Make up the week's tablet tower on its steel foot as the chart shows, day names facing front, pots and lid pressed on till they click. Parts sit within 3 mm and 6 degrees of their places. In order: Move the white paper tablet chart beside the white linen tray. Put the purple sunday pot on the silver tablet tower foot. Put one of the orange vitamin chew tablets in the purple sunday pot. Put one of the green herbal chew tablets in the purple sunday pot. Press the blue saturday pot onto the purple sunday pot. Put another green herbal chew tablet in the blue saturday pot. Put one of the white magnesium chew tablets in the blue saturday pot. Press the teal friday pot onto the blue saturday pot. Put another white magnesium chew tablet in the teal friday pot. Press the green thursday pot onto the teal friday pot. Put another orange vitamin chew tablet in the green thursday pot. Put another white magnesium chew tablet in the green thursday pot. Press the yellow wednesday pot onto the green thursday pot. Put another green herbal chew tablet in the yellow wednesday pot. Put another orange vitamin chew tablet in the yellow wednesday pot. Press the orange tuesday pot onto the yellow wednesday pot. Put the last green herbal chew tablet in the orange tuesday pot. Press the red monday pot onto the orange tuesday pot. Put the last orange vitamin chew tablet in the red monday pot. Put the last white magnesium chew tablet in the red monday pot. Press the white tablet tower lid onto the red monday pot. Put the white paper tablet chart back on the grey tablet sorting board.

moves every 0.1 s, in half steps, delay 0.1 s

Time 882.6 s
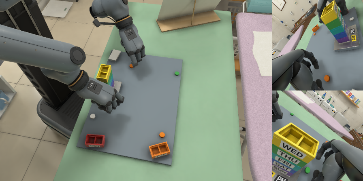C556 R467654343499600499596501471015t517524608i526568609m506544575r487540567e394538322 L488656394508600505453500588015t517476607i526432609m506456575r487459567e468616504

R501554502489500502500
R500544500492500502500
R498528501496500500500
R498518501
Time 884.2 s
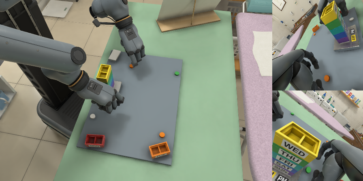C556 R467653343499600499596501470015t517524608i526569609m506544575r487540567e394538322 L488656394508600505453500588015t517476607i526432609m506456575r487459567e468616504

R500500500
hold
R498502501
R501516502496500500500
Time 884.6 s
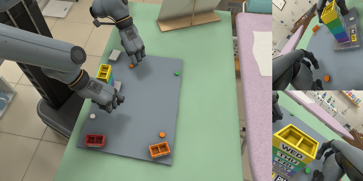C556 R467653343499600500596501470015t517524608i526569609m506544575r487540567e393537322 L488656394508600505453500588015t517476607i526432609m506456575r487459567e468616504

R501534502492500502500
R498548501492500502500
R500554500491500501500
R501544502491500501500
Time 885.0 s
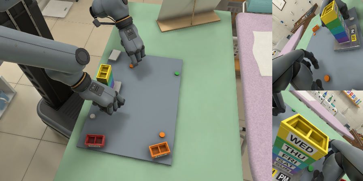C556 R467659343498600495596501470015t517524608i526569609m506544575r487540567e397542322 L488656394508600505453500588015t517476607i526432609m506456575r487459567e468616504

R498530501
R498518501497500499500
R498512501
R498510501
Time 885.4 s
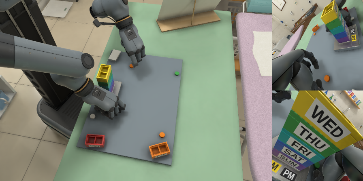C556 R467666343498600491596500470015t517524608i526568609m506544575r487540567e400548322 L488656394508600505453500588015t517476607i526432609m506456575r487459567e468616504

hold
hold
R497494499505500501500
R497476499511500498500
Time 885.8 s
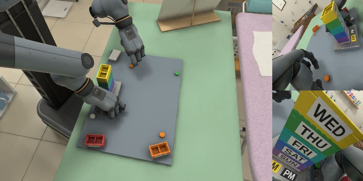C556 R467666343498600491596499470014t517525607i526568608m506544575r487540567e400549322 L488656394508600505453500588015t517476607i526432609m506456575r487459567e468616504

R499452498512500497500
R499436498511500498500e479446503
R500444500506498499500
R501462502
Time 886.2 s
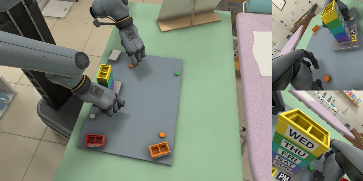C556 R467658343499600499595501470015t517524608i526569609m506544575r487540567e395541321 L488656394508600505453500588015t517476607i526432609m506456575r487459567e468616504

R500484500
R502494499
hold
hold
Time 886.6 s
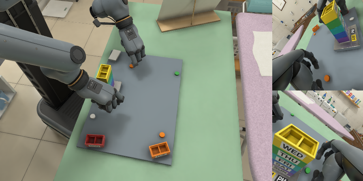C556 R467653343499600500596501471015t517524608i526569609m506544575r487540567e393537322 L488656394508600505453500588015t517476607i526432609m506456575r487459567e468616504

R498516501496500500500
R501536502492500502500
R501550502490502503500
R500554500489502502500
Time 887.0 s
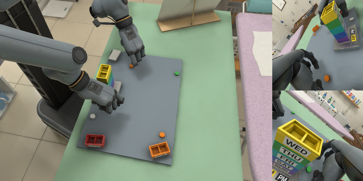C556 R467656343498600497596501471015t517524608i526569609m506544575r487540567e395540322 L488656394508600505453500588015t517476607i526432609m506456575r487459567e468616504

R500544500493500500500
R498530501496500500500
R498518501
R501512502
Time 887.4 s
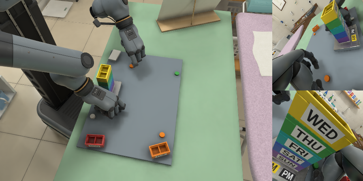C556 R467666343497600492595500470015t517524608i526569609m506544575r487540567e400547322 L488656394508600505453500588015t517476607i526432609m506456575r487459567e468616504

R498510501
hold
hold
R498494501504498500500
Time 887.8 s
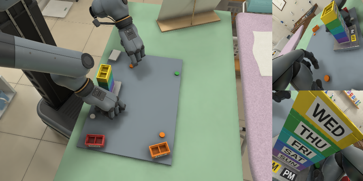C556 R467666343498600491595499470014t517525607i526568608m506544575r487540567e400548322 L488656394508600505453500588015t517476607i526432609m506456575r487459567e468616504

R499476498511498498500
R501452497512500497500
R499438498511500498500
R498444501506500499500e482452506
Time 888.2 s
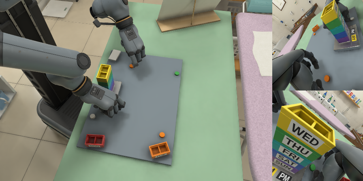C556 R467660343499600498596500471015t517524608i526568609m506544575r487540567e396544321 L488656394508600505453500588015t517476607i526432609m506456575r487459567e468616504

R498462501
R500482500
hold
hold
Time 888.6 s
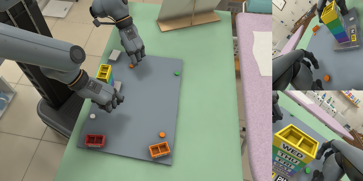C556 R467653343500600500596500471015t517524608i526568609m506544575r487540567e393537322 L488656394508600505453500588015t517476607i526432609m506456575r487459567e468616504

hold
R501516502496500500500
R501534502492500502500
R501550502490500503500
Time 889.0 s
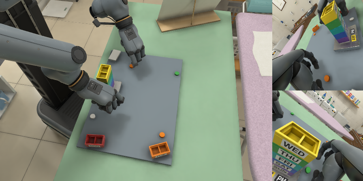C556 R467655343499600498596500471015t517524608i526568609m506544575r487540567e394538322 L488656394508600505453500588015t517476607i526432609m506456575r487459567e468616504

R500554500490500503500
R498544501492500502500
R498528501494500501500
R500518500
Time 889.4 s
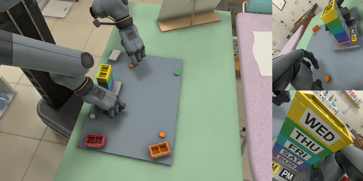C556 R467665343497600492596501471015t517524608i526568609m506544575r487540567e400546322 L489656394508600505453500588015t517476607i526432609m506456575r487459567e468616504

R501514502
R498510501
R498510501500500500500
hold
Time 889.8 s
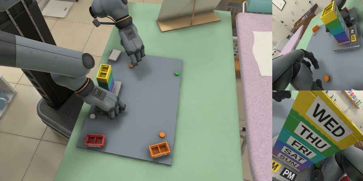C556 R467666343497600491596500470014t517525607i526568608m506544575r487540567e401548323 L488656394508600505453500588015t517476607i526432609m506456575r487459567e468616504

hold
R497494499504500500500
R497476499511500498500
R501450497512500497500
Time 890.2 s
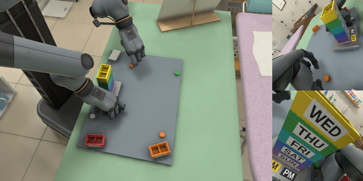C556 R467665343498600493595500470015t517525608i526568609m506544575r487540567e400547322 L488656394508600505453500588015t517476607i526432609m506456575r487459567e468616504

R499436498511500496500
R498446501
R499464503e492466507
R502482499e499478505
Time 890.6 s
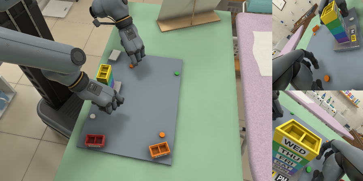C556 R467654343500600499595500470015t517524608i526568609m506544575r487540567e393539321 L488656394508600505453500588015t517476607i526432609m506456575r487459567e468616504

R502494499
hold
hold
R500516500497500502500
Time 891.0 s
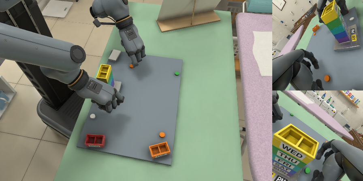C556 R467653343500600500595500470015t517524608i526568609m506544575r487540567e393537322 L489656394508600505453500588015t517476607i526432609m506456575r487459567e468616504

R501534502492500502500
R500550504490500503500
R501554502492500502500
R501544502494500501500
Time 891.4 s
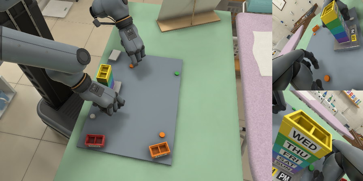C556 R467661343498600494596501470015t517524608i526568609m506544575r487540567e397542322 L488656394508600505453500588015t517476607i526432609m506456575r487459567e468616504

R498530501496500500500
R498518501
R498514501
hold
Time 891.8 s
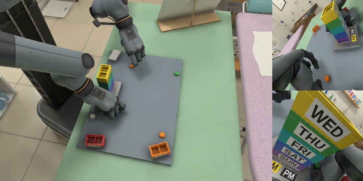C556 R467666343497600492595500470015t517524608i526568609m506544575r487540567e400548322 L488656394508600505453500588015t517476607i526432609m506456575r487459567e468616504

hold
hold
R498494501504498500500
R499476498509498499500
R501450497511500498500
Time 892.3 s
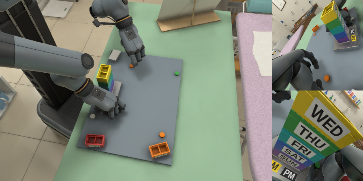C556 R467666343498600493596500471015t517525608i526568609m506544575r487540567e400547322 L488656394508600505453500588015t517476607i526432609m506456575r487459567e468616504

R500436500510500497500
R498446501
R498464501e492466507
R500482500e502478508
